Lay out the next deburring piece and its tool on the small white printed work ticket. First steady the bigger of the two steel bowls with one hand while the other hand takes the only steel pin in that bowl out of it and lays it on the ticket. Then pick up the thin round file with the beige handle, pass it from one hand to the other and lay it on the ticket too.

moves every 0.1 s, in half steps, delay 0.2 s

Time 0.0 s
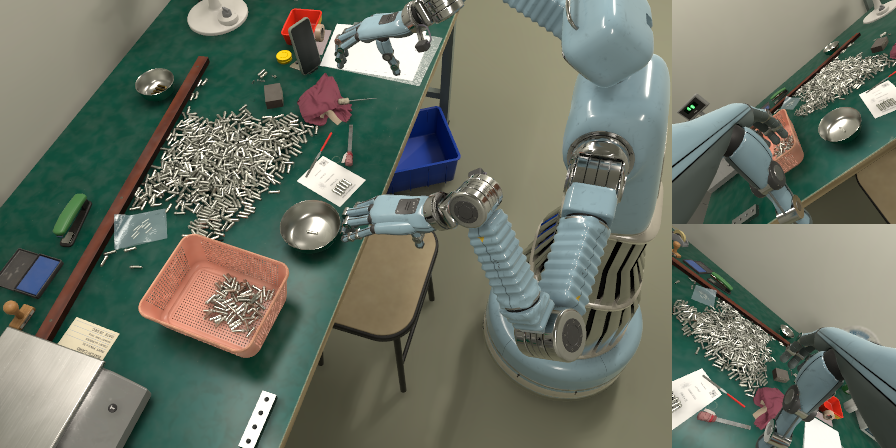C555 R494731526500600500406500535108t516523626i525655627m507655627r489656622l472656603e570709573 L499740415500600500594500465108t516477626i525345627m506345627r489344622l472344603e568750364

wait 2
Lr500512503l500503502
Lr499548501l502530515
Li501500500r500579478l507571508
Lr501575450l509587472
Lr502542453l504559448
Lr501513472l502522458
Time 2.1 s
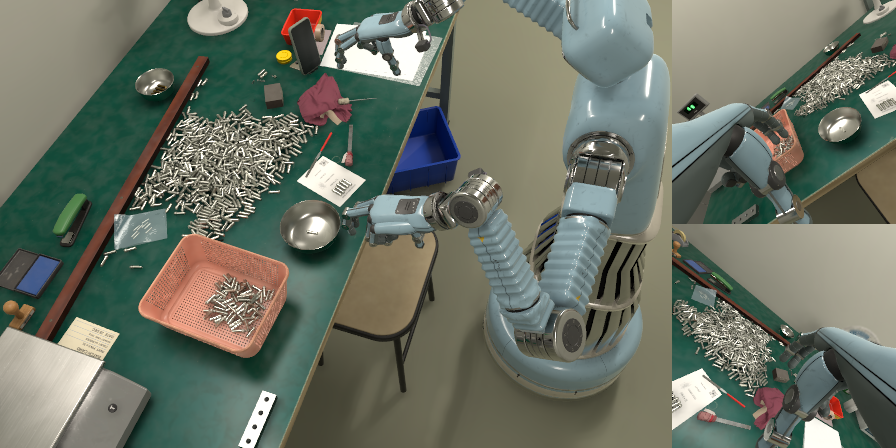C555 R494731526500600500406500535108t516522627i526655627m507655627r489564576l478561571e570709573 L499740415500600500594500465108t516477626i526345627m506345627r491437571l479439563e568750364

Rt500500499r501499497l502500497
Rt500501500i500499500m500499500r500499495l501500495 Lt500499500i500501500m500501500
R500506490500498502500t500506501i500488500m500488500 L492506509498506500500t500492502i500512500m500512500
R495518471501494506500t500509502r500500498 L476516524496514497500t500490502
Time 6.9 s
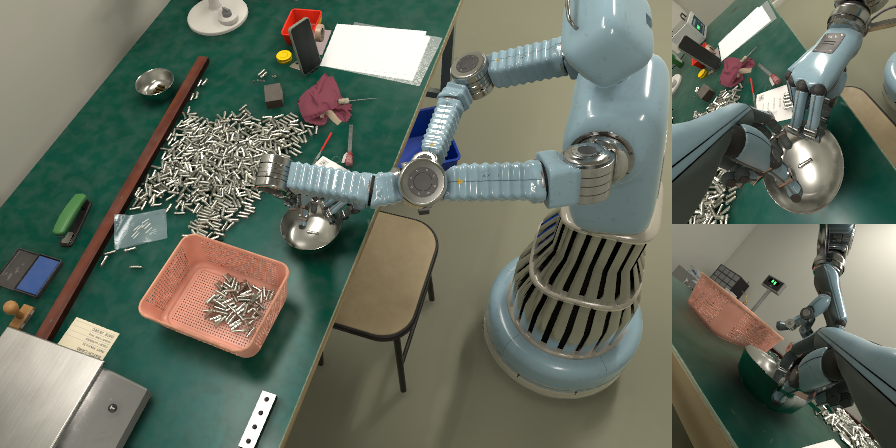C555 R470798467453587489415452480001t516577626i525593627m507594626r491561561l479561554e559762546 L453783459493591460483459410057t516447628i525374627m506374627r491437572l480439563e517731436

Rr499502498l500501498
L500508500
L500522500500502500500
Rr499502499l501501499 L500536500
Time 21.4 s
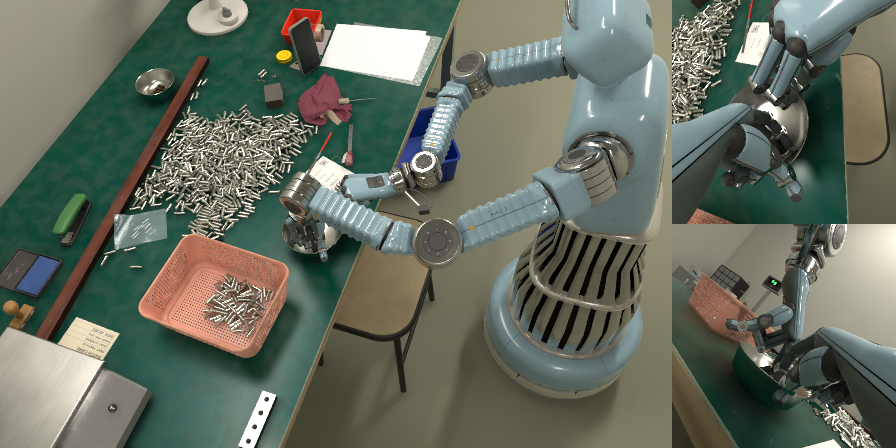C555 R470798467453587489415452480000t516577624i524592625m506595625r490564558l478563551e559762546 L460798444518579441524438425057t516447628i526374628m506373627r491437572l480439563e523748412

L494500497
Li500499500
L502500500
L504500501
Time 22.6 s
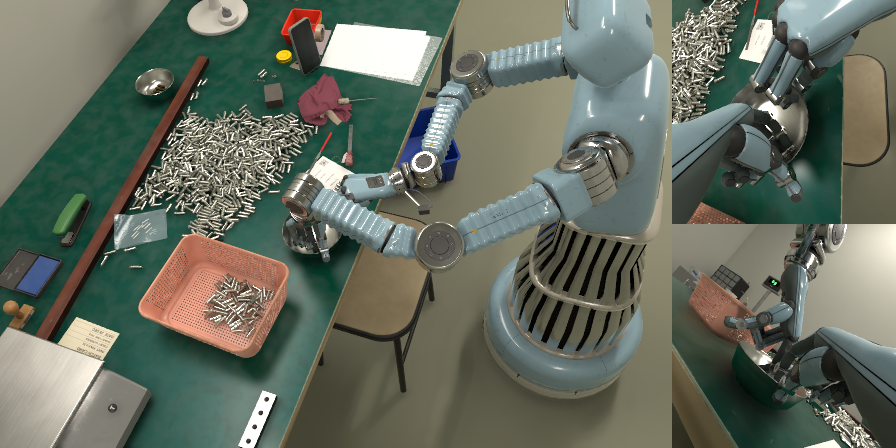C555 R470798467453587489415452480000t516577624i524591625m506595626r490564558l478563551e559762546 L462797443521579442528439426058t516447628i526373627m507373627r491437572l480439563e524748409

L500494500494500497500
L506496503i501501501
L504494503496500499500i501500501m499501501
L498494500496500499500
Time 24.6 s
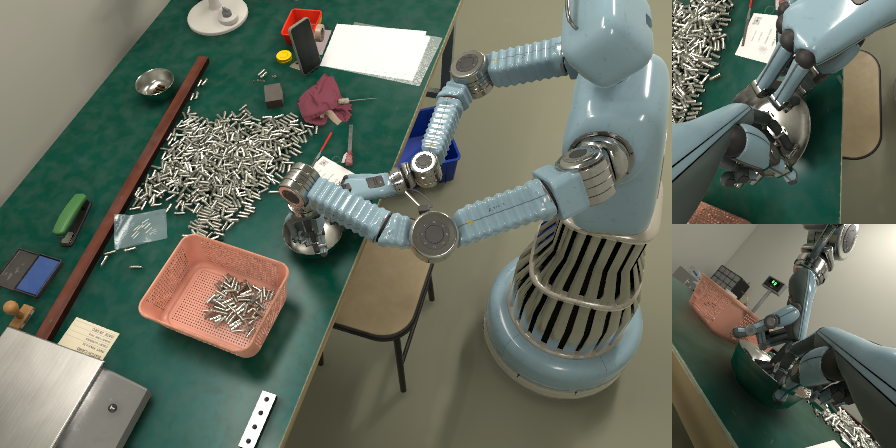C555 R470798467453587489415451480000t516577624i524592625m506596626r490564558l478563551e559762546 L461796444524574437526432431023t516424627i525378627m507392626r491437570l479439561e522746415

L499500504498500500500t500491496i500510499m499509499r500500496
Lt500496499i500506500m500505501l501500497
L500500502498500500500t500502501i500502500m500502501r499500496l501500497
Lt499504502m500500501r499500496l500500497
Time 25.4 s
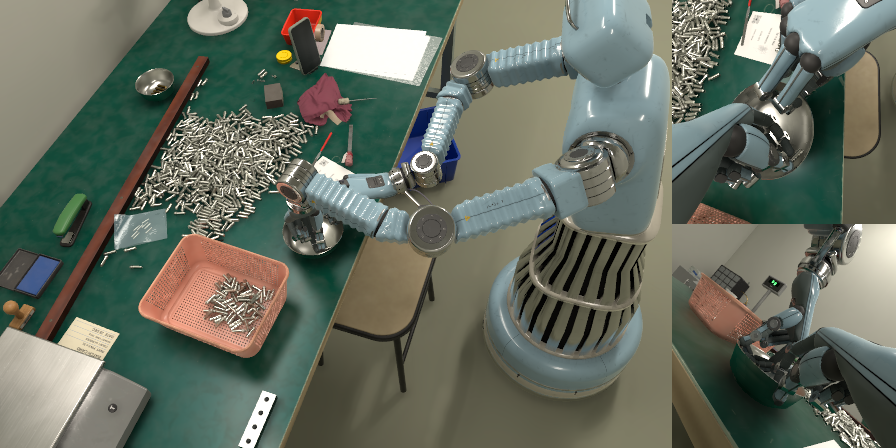C555 R470798467453587489415451480000t516577624i524591625m506596626r490564558l478563551e559762546 L460795445525572435525431433001t517414624i525389627m506404626r490437561l479438553e521745418

Lt500508502m500491501r500500503l501500502
Lt500508502m500490501r500501504l501500502
Lt500511502i500502500m500490501r500500505l501500502
Lt500509500m500493500r500500506l500499503
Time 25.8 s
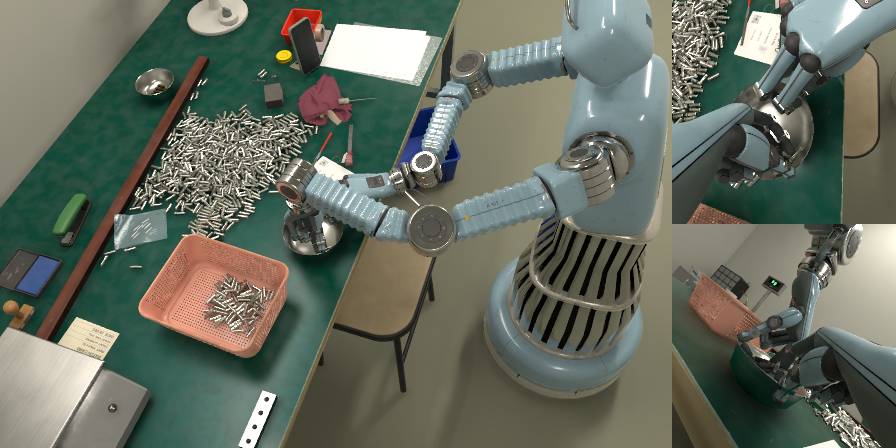C555 R470798467453587489415451480000t516577624i524591625m506596626r490564558l478563551e559762546 L460795445525572435525431433015t516422626i526386628m507396627r491437565l479438557e521745418

Li500503500r499499504l500500502
Lt500506500r500499503l500500502
Lt500503501l501500502
Lt500501499i500502500r500500501
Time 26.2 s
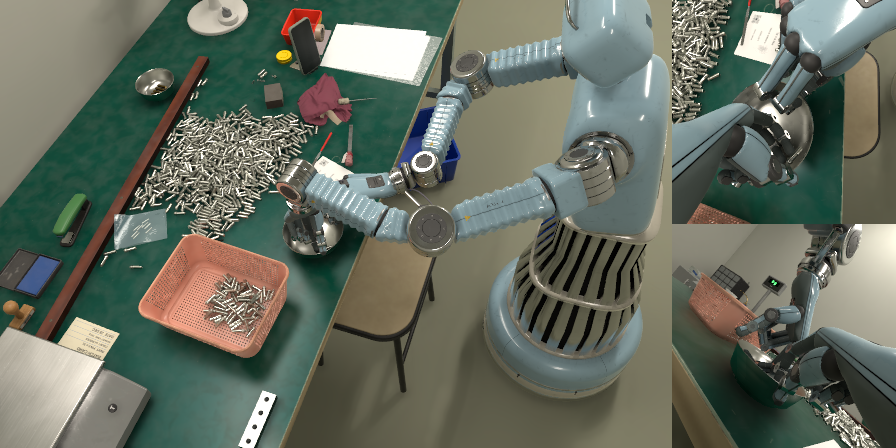C555 R470798467453587489415451480000t516577624i524591625m506596626r490564558l478563551e559762546 L460795445525572435525431433027t516432628i526388628m507389627r490437571l479438560e521745418

Li499503500l501500501
Ll501501501
Lt500500499
Ll501501501
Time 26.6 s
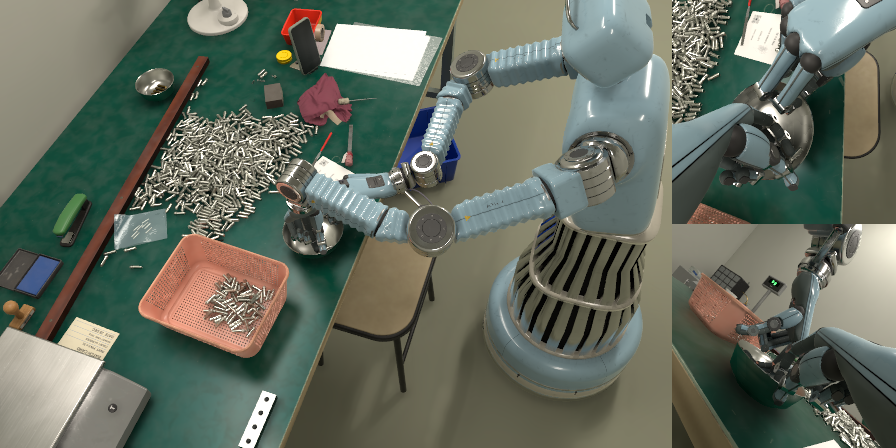C555 R470798467453587489415451480000t516577624i524591625m506596626r490564558l478563551e559762546 L460795445525572435525431433028t516433627i525389628m507389627r491437572l479438561e521745418

Li500501499
hold
hold
L500500498502500502500t500512501i501488500m500488500
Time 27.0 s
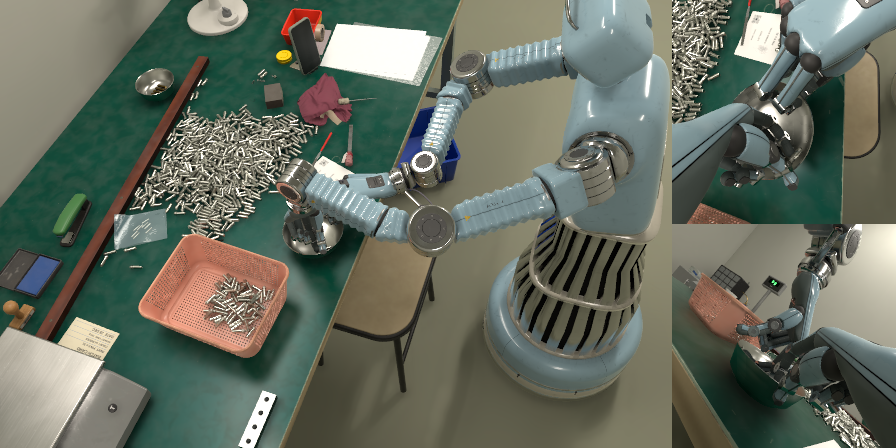C555 R470798467453587489415451480000t516577624i524591625m506596626r490564558l478563551e559762546 L460795445525572435525431433028t516433626i525390627m507389627r491437572l480439562e521745418

L501498494t500515501i501481500m500485500
L503498494504500501500t500513501i500481500m500487500
L505500497504500501500i500491500
Rt501503499i500497499m500493497 L503500496504500501500i500501500
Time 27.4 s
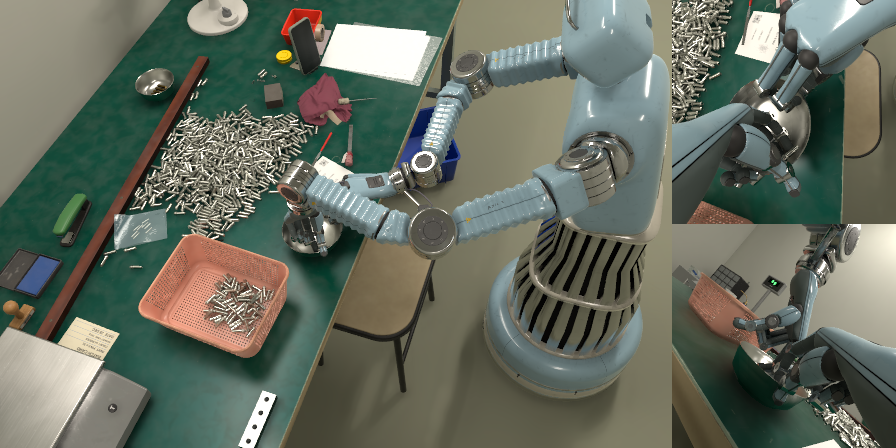C555 R470798467453587489415452480000t516577624i524592626m506595625r490564558l478563551e559762546 L460795444524573436526432432055t516445628i526372627m507375627r491437572l480439562e522746416

Rt501501500i500498499m500495498 L503498496504500503500
L503500496504500503500i500504500
L503500496
Rt500503499 L503500496504500501500
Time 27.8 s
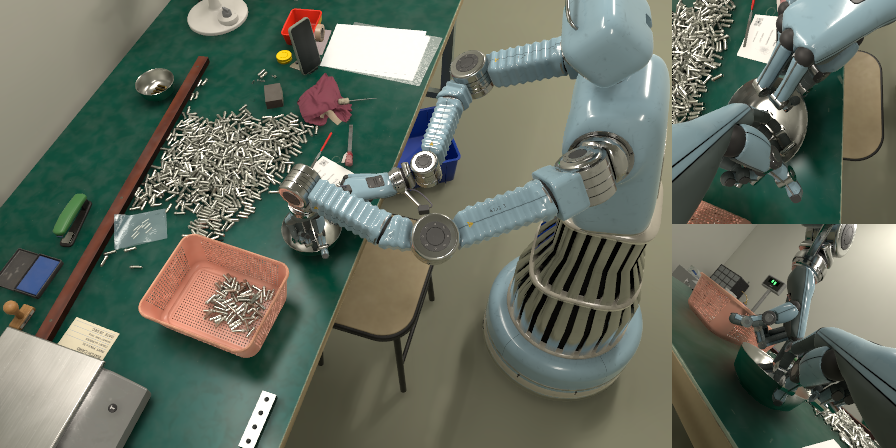C555 R470798467453587489415452480001t516575624i525592626m506594625r490564558l478563551e559762546 L461796443523575438527434430058t516447628i526373627m507374627r491437572l480439562e523747413

L503500496
Rt500504499 L503500494504500501500
Rt500503499 L503500494504500501500
Rt500504499 L500504498508500503500
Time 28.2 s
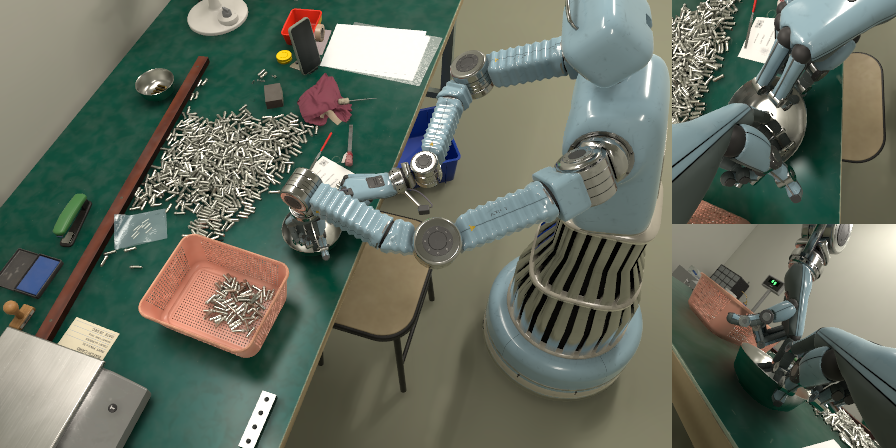C555 R470798467453587489415452480001t516576624i525592625m506594625r490564558l478563551e559762546 L461796443522577441527437428058t516447628i526374627m507373627r491437572l480439562e523747411

Rt501505498m500495497 L500508502510500504500
Rt501506498i499497499m500494497 L499508506506500503500
Ri499496499m500493497 L498506510
L498504514i500500501
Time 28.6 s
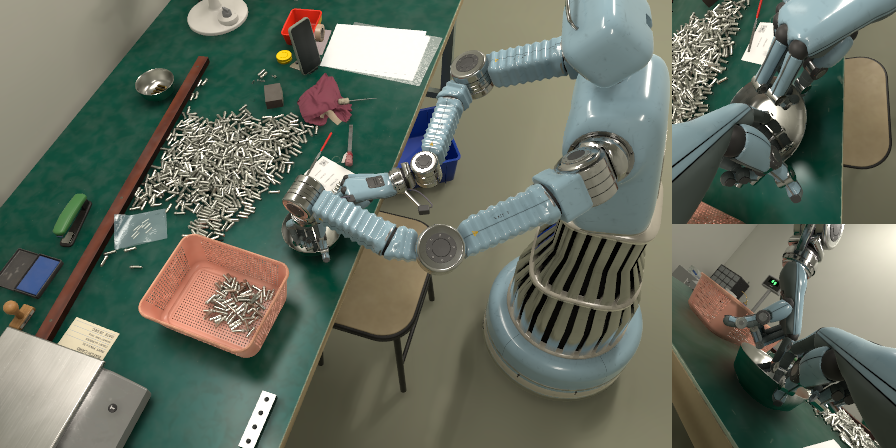C555 R470798467453587489415452480000t516577624i525592625m507595625r490564558l478563551e559762546 L461797443521581445529441425057t516447628i526374627m507374627r491437572l480439562e525749409

Ri499496498 L496502514
Rt500503499m499494497 L496500512
Rt500502500i500498499m499495498 L496498512500498500500
L502498511500488500500
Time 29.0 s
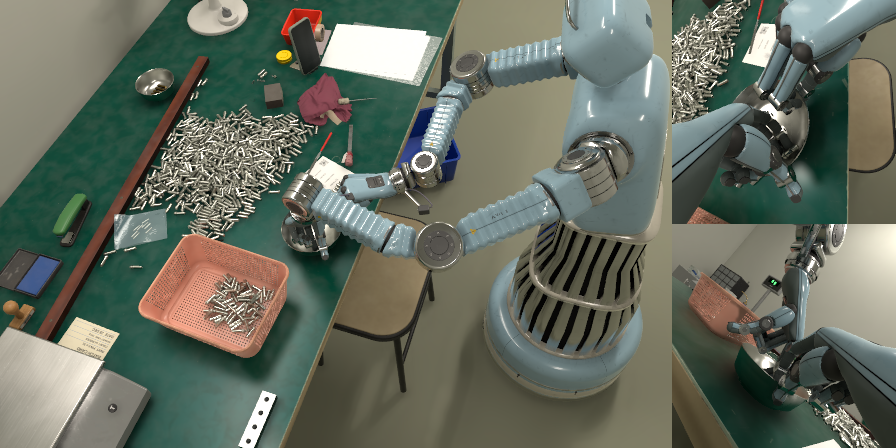C555 R470798467453587489415452480000t517577624i525592625m507594625r490564558l478563551e559762546 L460798446521581445529441425057t516447628i526374628m507374627r491437572l480439562e524749411

Rm499496498 L507498507500478500500
L510500504500474500500
L510500504502474500500
L506498503502484500500
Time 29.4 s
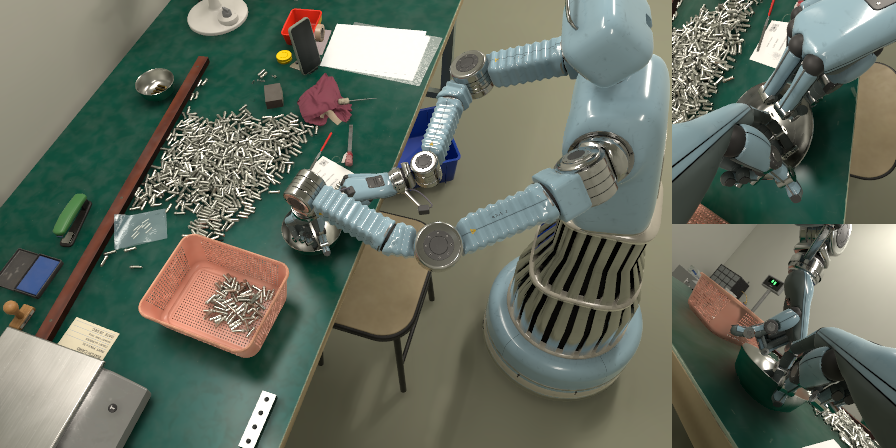C555 R470798467453587489415452480001t516575625i525592625m506594625r490564558l478563551e559762546 L461798448528581448539441429057t516447628i526374628m507374627r491437572l480439562e524750410

hold
hold
L503500496498506500500
L505500493498510500500
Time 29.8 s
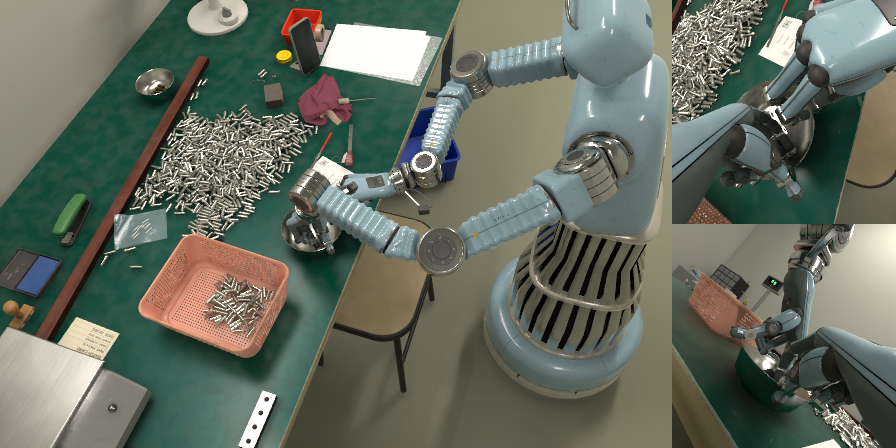C555 R470798467453587489415452480001t516575625i525592625m506594625r490564558l478563551e559762546 L462798448532581451544442432057t516447628i526374628m507374627r491437572l480439562e525751409

L508500491500506500500
L510500489500502500500
Rt501504498 L506500489i500500499
Rt501505498i499498499m500495497 L502500490496500497500
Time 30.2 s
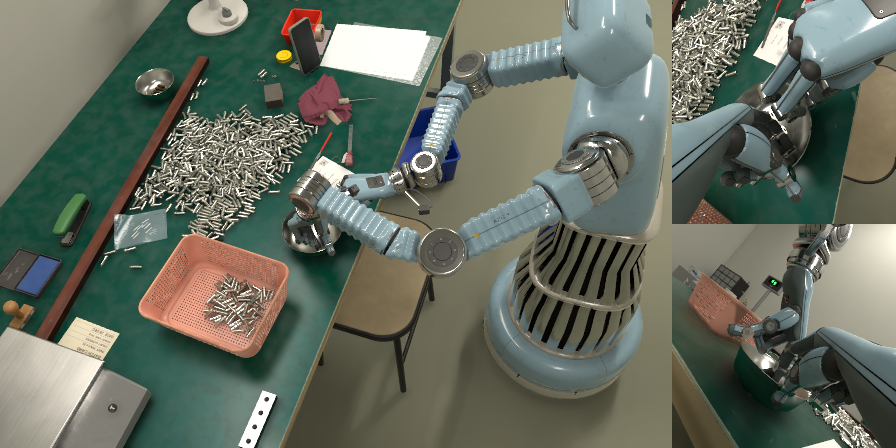C555 R470798467453587489415452480001t516575625i525592625m506594625r490564558l478563551e559762546 L463798447529581449541441430058t516447628i526373628m507373627r491437572l480439562e526751407

Rt501507497i499497499m500494497 L505502493
Rm499493497 L511500498
Ri499496499 L505498497498500500500
L499500494496500497500i500501501
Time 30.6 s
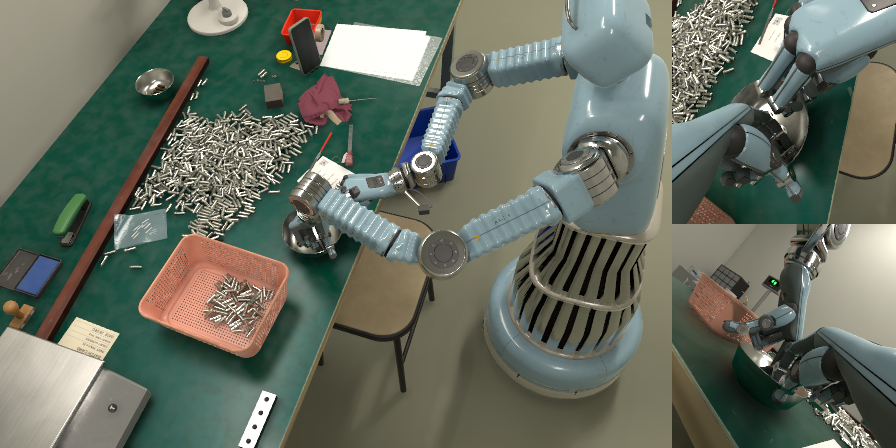C555 R470798467453588489415452480000t517577624i525592625m507595625r490564558l478563551e559762546 L464798445530580448540440431058t516447628i526373627m507373627r491437572l480439562e526751406

Rt500504498 L500500498
L506500501m500501500
hold
L502502498i500502501
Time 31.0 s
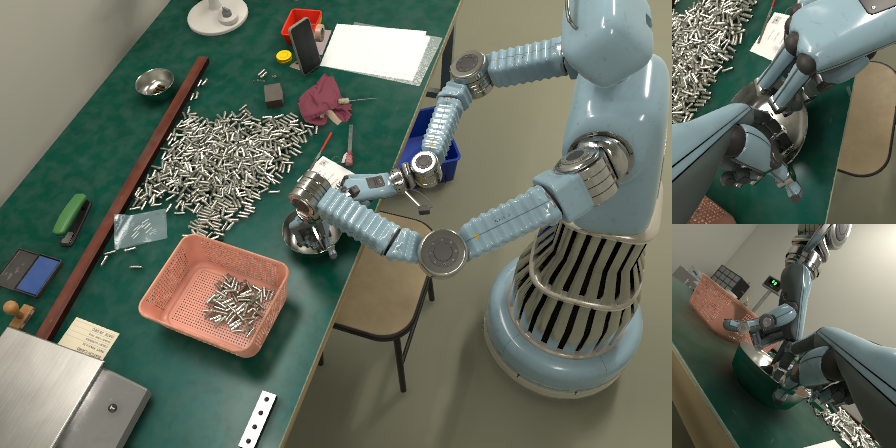C555 R470798467453587489415451480000t516577624i525592625m506596625r490564558l478563551e559762546 L464798445531579447540439432058t516447628i526373627m507373627r491437572l480439562e526750407

hold
Li500502501
Li500502501
hold
L503502496498500500500
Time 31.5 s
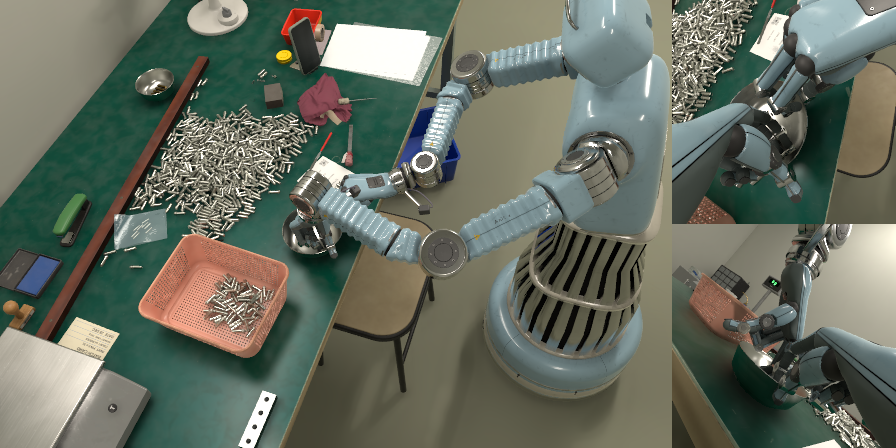C555 R470798467453587489415451480000t516577624i525592625m506596625r490564558l478563551e559762546 L464797445531579447540439432057t516447628i526373627m507374627r491437572l480439562e526750407

L503500496498496500500i500502500
L503498494498492500500
Ri499496498m500491495 L509498495498492500500i500503500
L512498498
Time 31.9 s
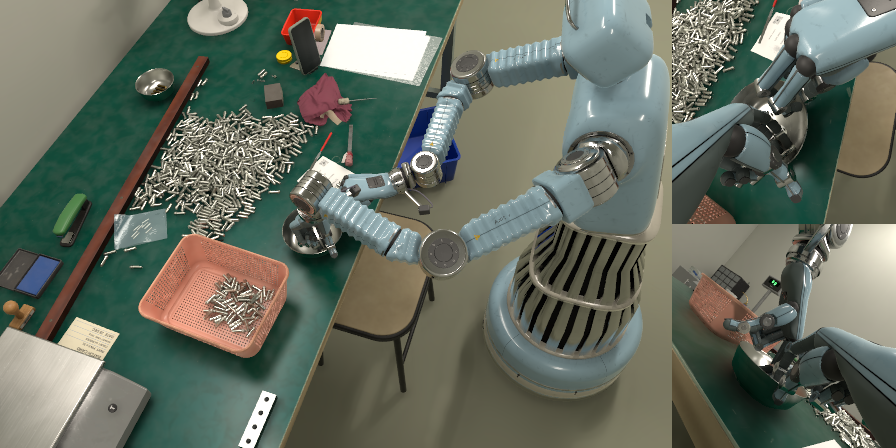C555 R470798467453587489415451480000t516577624i525592625m506596625r490564558l478563551e559762546 L464797445532579448542439433057t516447628i526374627m507374627r491437572l480439562e526750407

L505496497498500498500
L499496494496500497500
L502496498494500497500
L508496503i500500501
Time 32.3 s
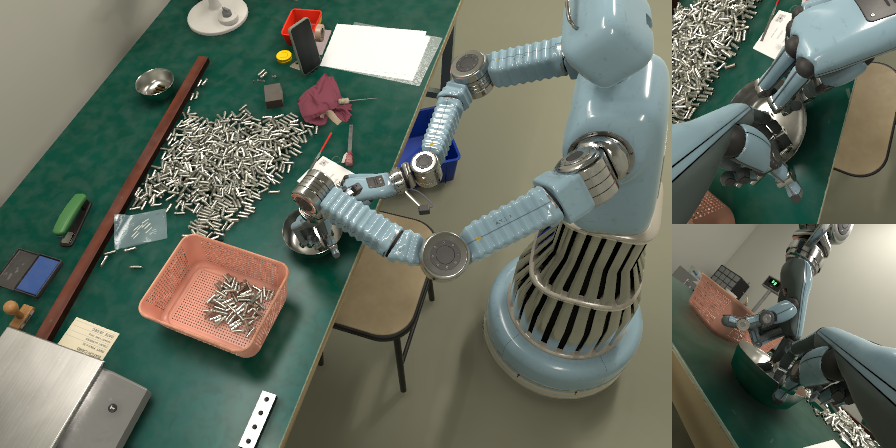C555 R470798467453587489415451480000t516577624i525592625m507596625r490564558l478563551e559762546 L465796444534578448543438435056t516447628i526375627m507374627r491437572l480439562e526750406

L504496503496502497500
L498496498496500497500
L498496498496500497500i500501500
Li500501499
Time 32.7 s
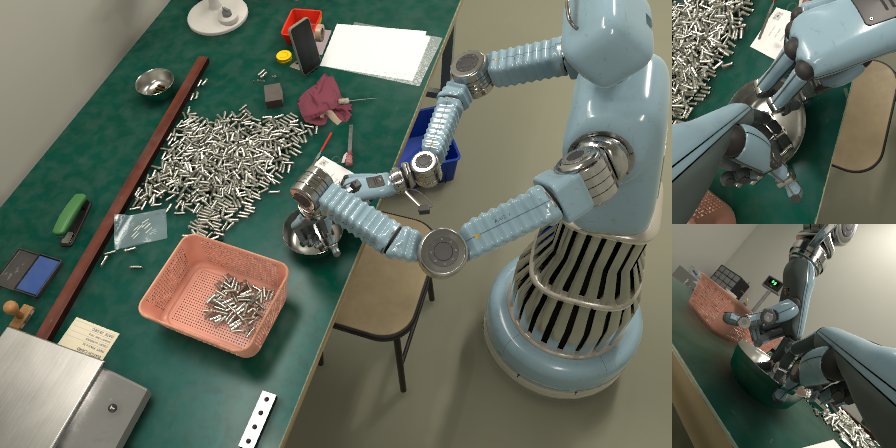C555 R470798467453587489415452480000t516577624i525592625m507596625r490564558l478563551e559762546 L465795444535576446542435436057t516447628i526374628m507374627r491437572l480439562e525749408

hold
hold
L500496502498500500500
L500494502496500497500
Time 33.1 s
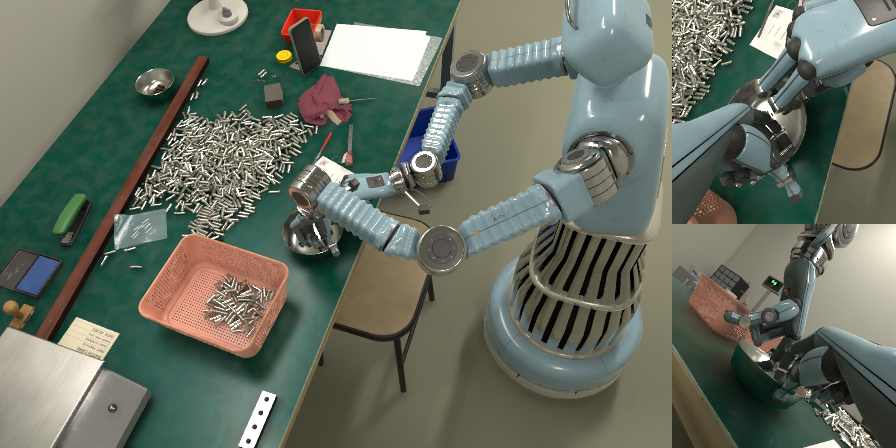C555 R470798467453587489415452480000t516577624i525592625m507596625r490564558l478563551e559762546 L465795444536575445541434437057t516447628i526374627m507374627r491437572l480439562e525749408

L499492504496500497500m500499500
L499492506496500497500i500499500
L499492506496500497500
Rt501503499i499497499m499493497 L497494504496500499500m500501500
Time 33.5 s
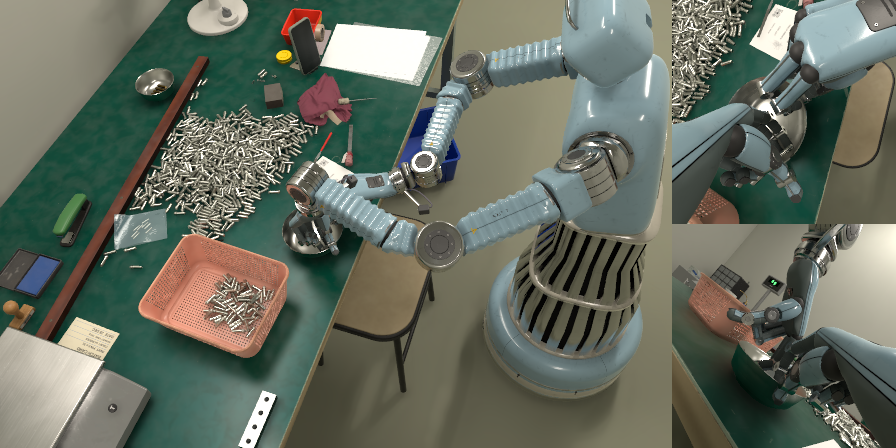C555 R470798467453587489415452480000t516577624i525592625m507596625r490564558l478563551e559762546 L465794444537573443540432439057t516447628i526374627m507373627r491437572l480439562e524747411

Rt500501500i499498500m500494498 L498496502498500500500m500501500
L499496504
hold
Ri500498499m499496498
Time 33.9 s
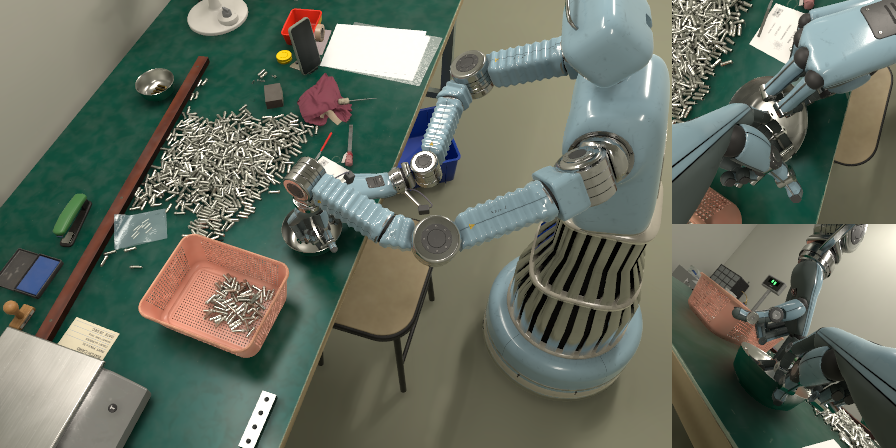C555 R470798467453587489415452480001t516576624i524592626m507594625r490564558l478563551e559762546 L465793445538572442539431440057t516447628i526374627m507374627r491437572l480439562e523746413

hold
hold
L500502502t500488499i500512500m500512500
L497504504
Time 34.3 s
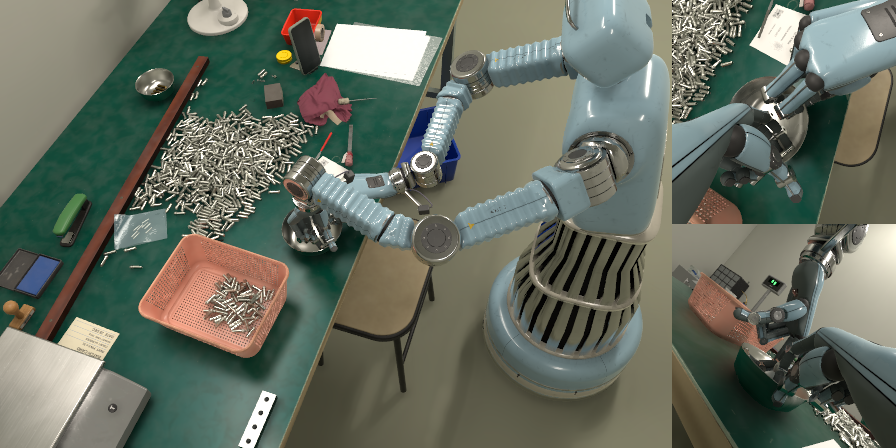C555 R470798467453587489415452480001t516575624i525592625m506594625r490564558l478563551e559762546 L465793445538572442539431440057t516447628i526374627m507374627r491437572l480439562e523746413

L497504504t500488499i500512500m500512500
L499504504t500491501i500510500m500511500
Rt501504498 L499504504t500495499i500505500m500505500
Rt501506498m500495498 L499504504t500497501i500505500m500505500
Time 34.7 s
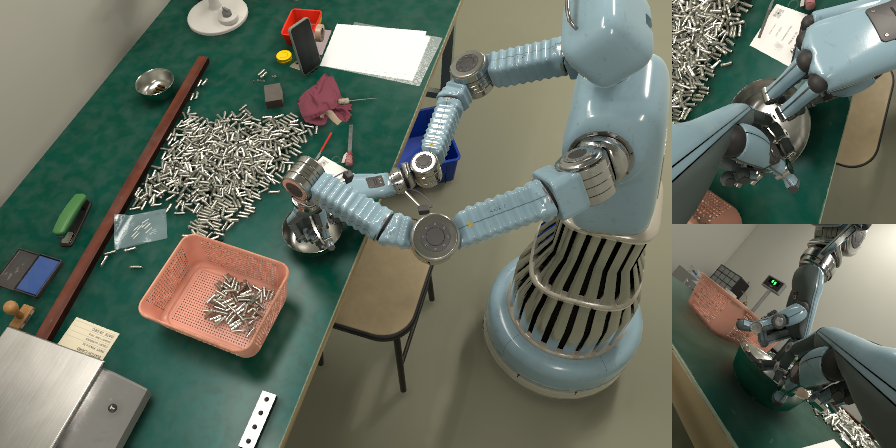C555 R470798467453587489415452480001t516575624i525592625m506594625r490564558l478563551e559762546 L464794446538572442539431439029t516433627i526388627m507387627r491437572l480439562e522747414

Rt501506498i499497499m500494498 L500502502t500498499m500503500
Rm500493497 L500502502t500496501r500500498
L497504504t500492499i499504499m500504499r500501496l500500497
Ri499496499 Lt501489497i499506499m499506498l501500496
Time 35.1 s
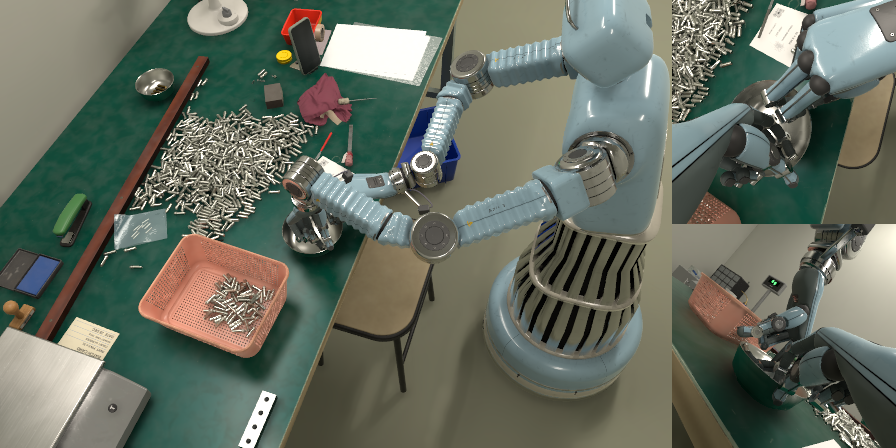C555 R470798467453587489415452480000t517577624i525592625m507595625r490564558l478563551e559762546 L463795447538572442539431440020t516429627i526392627m507393627r491437572l480439562e522747415

L499502504t500501498i500500501m500499500r500499501l500500501
L499502504t500507500i501498501r500499502l500500502
Li501496501
Rt500502499i500498499m499495498 L500500502i500498500l501500501
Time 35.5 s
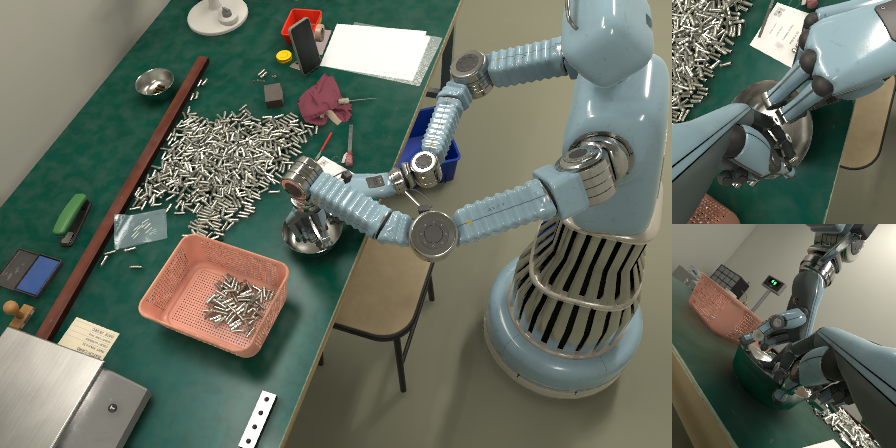C555 R470798467453587489415452480000t517577624i524592625m507595625r490564558l478563551e559762546 L463796448538572442539431440014t516425626i525394628m507394627r491437571l479439561e522747416

Ll501500501
hold
Li500501500
hold
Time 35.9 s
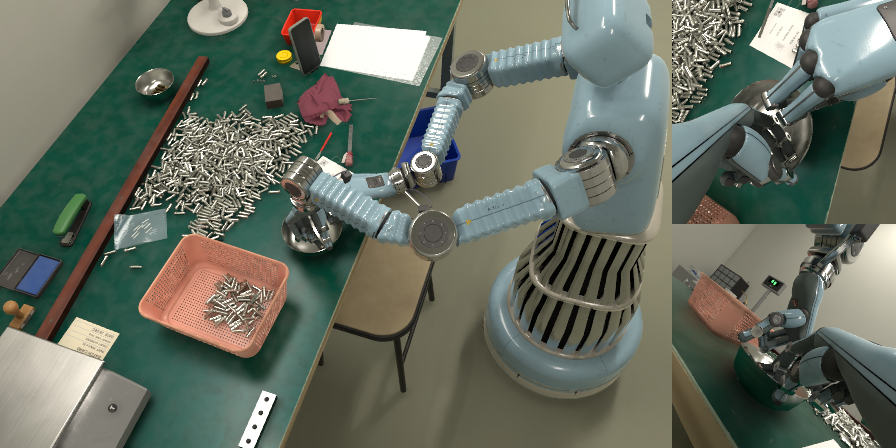C555 R470798467453587489415452480000t517577624i525592625m507595625r490564558l478563551e559762546 L463796448538572442539431440020t516429627i525392628m507393627r491437572l479439562e522747416

hold
hold
hold
L502498498
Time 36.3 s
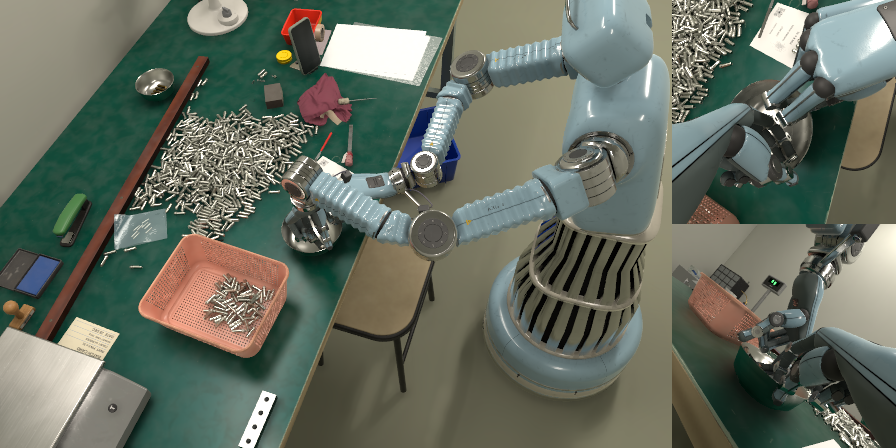C555 R470798467453587489415452480000t517577624i525592625m507595625r490564558l478563551e559762546 L463796448537572442539431440020t516429627i526393628m507393627r491437572l479439562e522747416

hold
L502498500
Li500500499
hold
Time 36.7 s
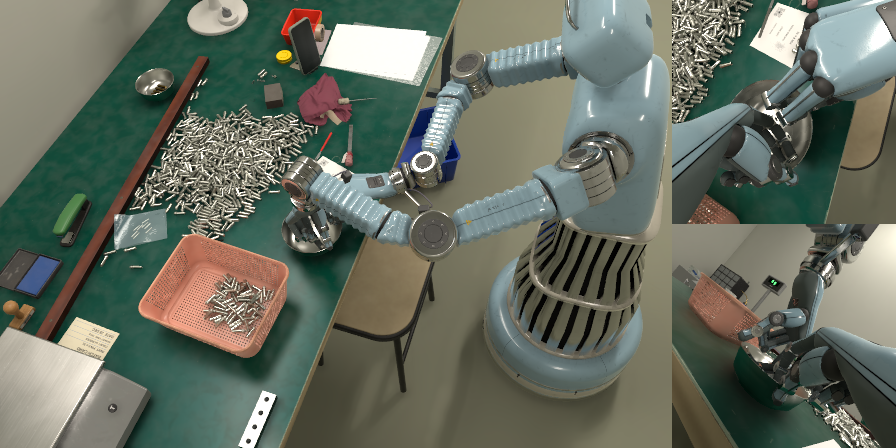C555 R470798467453587489415452480001t517577624i525592625m507595625r490564558l478563551e559762546 L463795448538572442539431440020t516429627i526393628m507393627r491437572l479439562e522747416

Lt500495500i500505500m500505500
Lt500491499
Lm500505500
Li500505500m500505500
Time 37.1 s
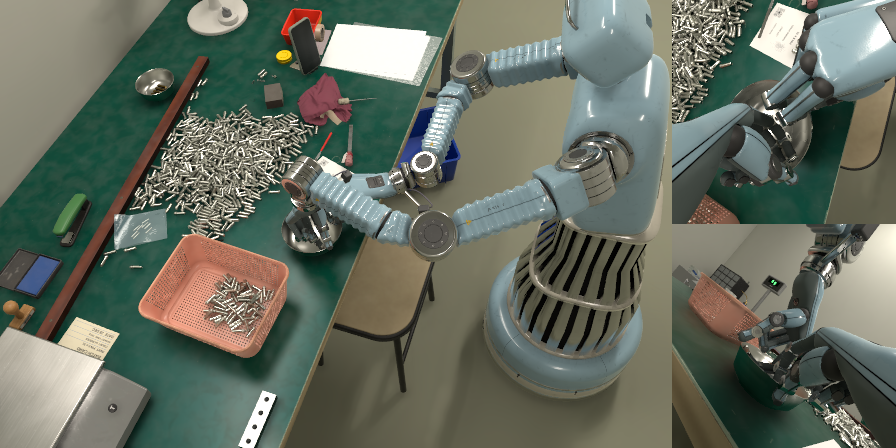C555 R470798467453587489415452480001t517577624i525592625m507595625r490564558l478563551e559762546 L463795448537572442539431439013t516426627i526396627m507396627r491437572l479439562e522747416

Rt500504499i499497499m499494498 Lt500497500i500505500m500505500
Rt500505498i499496499m499493497 Lt500508502i500502500m499500500
Lt500505501m500500499
Lt500501499m500501499r500500496l501500497
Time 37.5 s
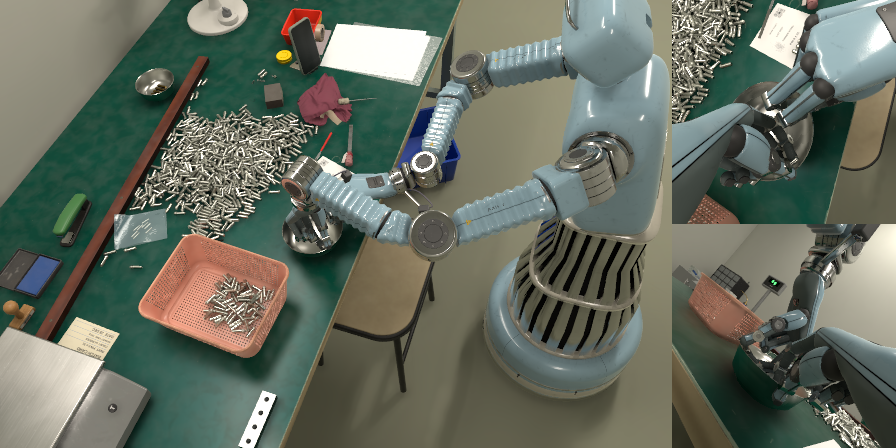C555 R470798467453587489415452480000t516577624i525592625m506595625r490564558l478563551e559762546 L463795448538572442539431440007t516423627i526400628m507400627r491437572l479439562e522747416

Lt500494497i499507499m500507499r500501496
Lt500494498l501500496
Li499506499r499500496l501500497
Lr499500496l501500497
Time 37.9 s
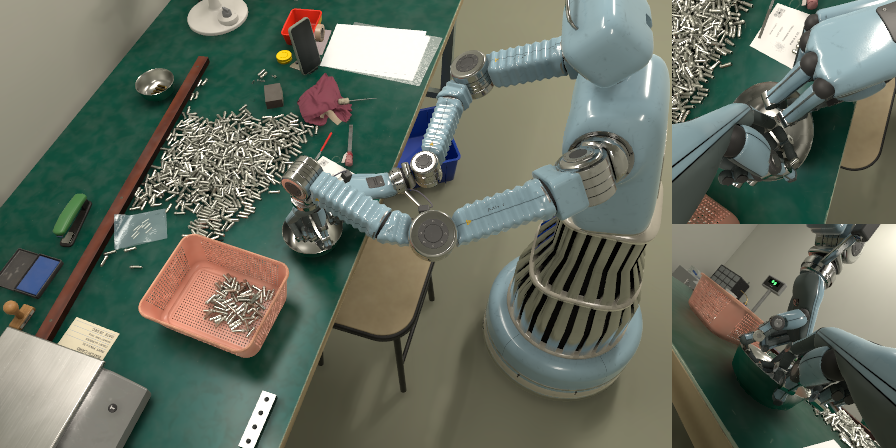C555 R470798467453587489415452480000t516577624i525592625m506595625r490564558l478563551e559762546 L463795448538572442539431440005t516424626i526402627m507403627r491438568l480439559e522747416

Lr499500496l500500497
L500496500r500500496l500500497
L500492502502500500500
L495484503504500503500r500500496l500500497
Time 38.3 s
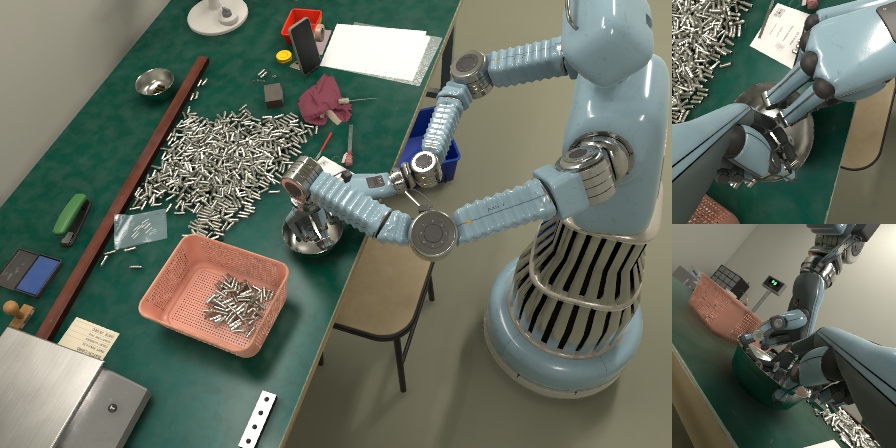C555 R470798467453587489415451480000t516577624i525592625m506595625r490564558l478563551e559762546 L463795448538572442539431440004t516424626i526403627m507403627r491439564l479439555e522747416

L489470504507500505500
R502498498 L483460503511500508500
Rt500501499i500498499m500495498 L478456500513500508500i500502500r499498498l500499498
L474458496513500508500
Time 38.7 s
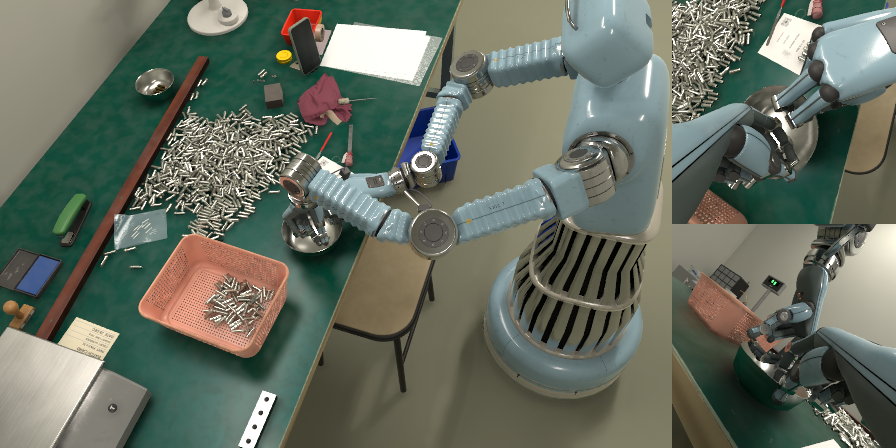C555 R470798467453587489415452480000t516577624i525592626m506595625r490564558l478563551e559762546 L460790449535577446542436436004t516424626i525403627m507403627r491439560l478439552e521745416

L474462496511500508500
Ri499498499 L481472495509498506500i499503499r500498499
L490486498
hold
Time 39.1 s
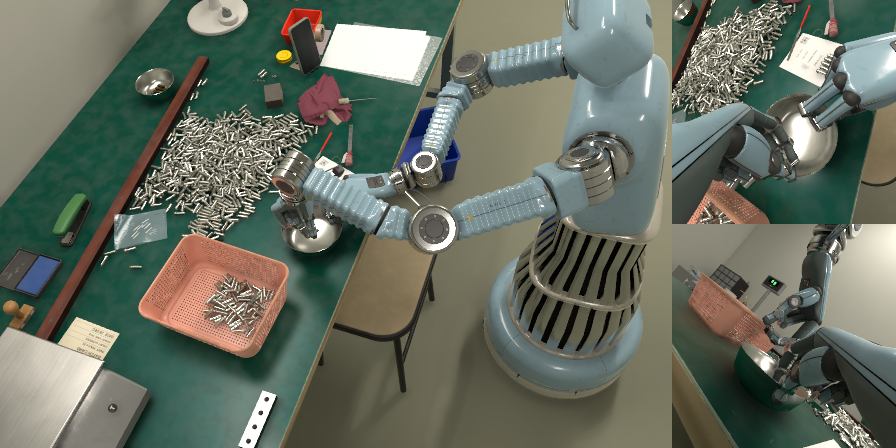C555 R470798467453587489415452480000t517577624i525593626m507595625r490564558l478563551e559762546 L455782448531583453545444431005t516424626i526403628m507403627r490437559l478438551e521741416

hold
L496488512
L490476527
L488470549504502503500
